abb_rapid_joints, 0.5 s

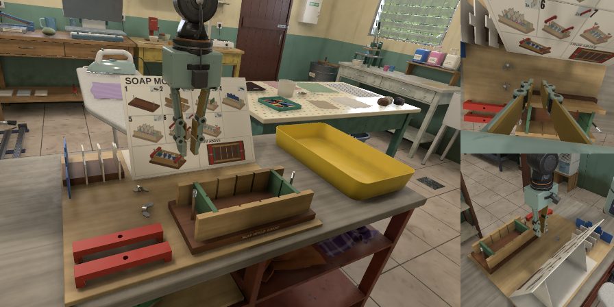R joints 11 39 99 0 41 -101, 816 -151 153, 2 -1 -100, 100 0 2, 20. Torso joints 155. Camera 562 -785 484, 46 77 -45, 88 -46 13
MoveAbsJ [10.7,38.9,99.0,-0.4,40.7,-100.7], vmax, fine, tool0;
g_MoveTo 20.0;
Set_torso [154.8];

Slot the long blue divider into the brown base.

MoveAbsJ [7.4,31.5,116.1,0.1,32.5,-97.8], vmax, fine, tool0;
